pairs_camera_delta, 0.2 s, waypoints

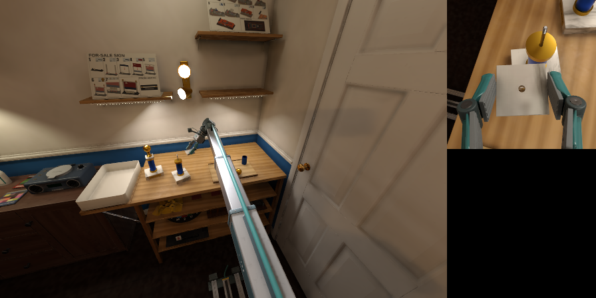R -240 9 1061, -60 79 6, -50 -43 75, 55. Camera 783, 0 -86 -50

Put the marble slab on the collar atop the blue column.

position x=-44 y=-10 z=+4 rotation rx=+0.0 ry=-0.8 rz=-0.4 grip=-10
